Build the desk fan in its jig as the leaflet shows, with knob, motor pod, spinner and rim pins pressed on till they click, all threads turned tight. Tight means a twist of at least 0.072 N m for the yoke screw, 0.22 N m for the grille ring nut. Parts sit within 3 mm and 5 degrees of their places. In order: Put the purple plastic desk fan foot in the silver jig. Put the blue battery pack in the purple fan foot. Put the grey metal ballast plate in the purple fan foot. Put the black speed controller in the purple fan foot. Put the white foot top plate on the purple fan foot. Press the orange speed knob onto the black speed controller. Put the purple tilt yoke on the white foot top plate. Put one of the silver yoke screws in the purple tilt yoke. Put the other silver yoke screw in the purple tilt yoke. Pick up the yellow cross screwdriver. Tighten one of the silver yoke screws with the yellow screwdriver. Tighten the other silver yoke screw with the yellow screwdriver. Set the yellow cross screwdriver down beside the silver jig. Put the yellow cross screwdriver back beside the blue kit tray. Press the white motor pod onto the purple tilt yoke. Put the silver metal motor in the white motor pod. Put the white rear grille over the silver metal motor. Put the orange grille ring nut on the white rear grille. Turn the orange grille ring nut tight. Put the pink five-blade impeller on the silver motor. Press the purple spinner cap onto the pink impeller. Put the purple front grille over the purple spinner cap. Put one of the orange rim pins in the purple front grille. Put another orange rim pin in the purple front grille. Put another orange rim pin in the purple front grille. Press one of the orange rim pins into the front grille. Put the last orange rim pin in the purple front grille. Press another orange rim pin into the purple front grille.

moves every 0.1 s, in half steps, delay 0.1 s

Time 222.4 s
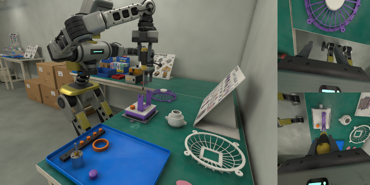C519 R507519422499600494597499474032e444489402 L522573517501600500450500414070e511520589

R481498485474476505500
R478518482473476503500
R477530481472476502500
R478540482472474499500
R481546482472474499500
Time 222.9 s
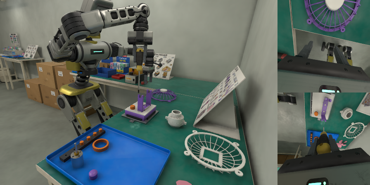C519 R502524418502595469600498497032e441489399 L522573517501600500450500414070e511520589

R482546484472476499500
R481546485472476499500e485506484
R481546485472476499500e482504484
R481544485472476499500
R481544485472476496500
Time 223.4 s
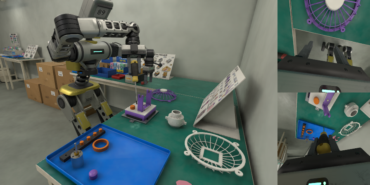C519 R497536413512584446598499521032e437491394 L521573518500600500450500414070e511520589

R482546487473474492500
R484546485473474489500
R485544487475476488500
R483544488475476488500
R483544488475476488500
